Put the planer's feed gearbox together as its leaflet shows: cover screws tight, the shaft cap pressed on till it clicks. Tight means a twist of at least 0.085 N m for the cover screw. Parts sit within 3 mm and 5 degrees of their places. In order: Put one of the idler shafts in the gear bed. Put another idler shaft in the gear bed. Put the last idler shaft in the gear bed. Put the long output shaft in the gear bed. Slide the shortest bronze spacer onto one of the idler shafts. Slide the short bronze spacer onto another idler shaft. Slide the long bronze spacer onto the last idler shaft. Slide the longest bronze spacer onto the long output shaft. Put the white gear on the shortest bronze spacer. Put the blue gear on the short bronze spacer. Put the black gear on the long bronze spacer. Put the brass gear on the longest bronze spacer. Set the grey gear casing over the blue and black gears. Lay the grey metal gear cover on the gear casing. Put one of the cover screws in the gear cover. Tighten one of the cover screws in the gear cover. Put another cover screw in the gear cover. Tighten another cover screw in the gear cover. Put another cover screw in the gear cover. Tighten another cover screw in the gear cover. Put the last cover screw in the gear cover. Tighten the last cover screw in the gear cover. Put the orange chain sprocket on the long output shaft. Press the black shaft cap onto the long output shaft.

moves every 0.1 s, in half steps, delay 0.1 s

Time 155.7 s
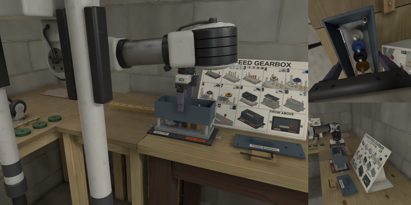C518 R531578466500600499542501591097e532513376

R500534500e502514499
R500528500e502514499
R500518500e501508502
R500510500
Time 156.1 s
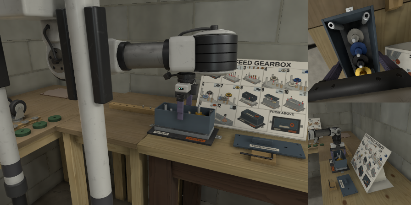C518 R531585466500600500542500591097e532516376

hold
hold
R500496500
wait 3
R500500500500500500514
R500500500500500500507
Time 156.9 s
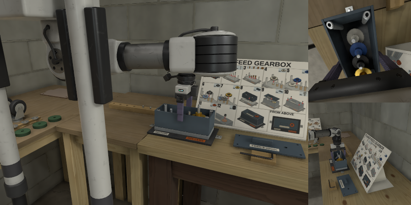C518 R531586466500600500542500591097e532517376

hold
hold
hold
hold
